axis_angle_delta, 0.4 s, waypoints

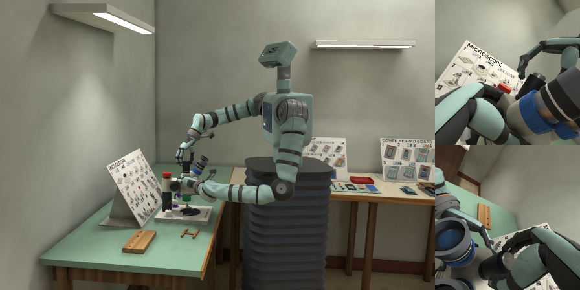R 454 29 259, 0 -1 -100, 80 60 -1, 42, tips 13 12 105, 20 66 105, 5 66 106. L 436 56 189, -7 -99 -13, -99 9 -13, 72, tips 12 3 105, 20 -83 106, 6 -79 106. Base. Camera 461 1665 631, -9 -98 -17, -100 9 2

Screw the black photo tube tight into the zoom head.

right position: 0.1 0.1 0.0; rotation: 0.01 0.01 1.00 47.0; gripper: 4.1; thumb: 0.0 0.0 0.0; index: 0.1 0.0 0.0; middle: 0.0 0.0 0.0
left position: 0.0 0.0 0.0; rotation: -0.16 -0.98 -0.14 0.4; gripper: 5.7; thumb: -0.3 -3.1 0.0; index: 0.0 1.4 0.2; middle: -0.1 1.9 -0.2
base: 0.0 0.0 0.0
